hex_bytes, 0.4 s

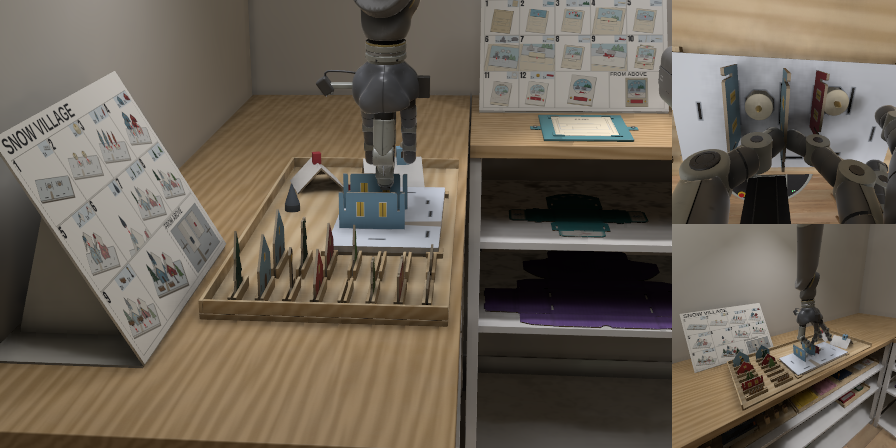R 67 438 1608, 0 100 8, 12 -8 99, 0, tips 0 -10 175, 30 95 176, 0 9 177, -30 99 175. Base. Camera 531, -1 31 95, 100 2 0

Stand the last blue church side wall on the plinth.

8017F7867813815800FFF800800800800800800800800800800800800800800800
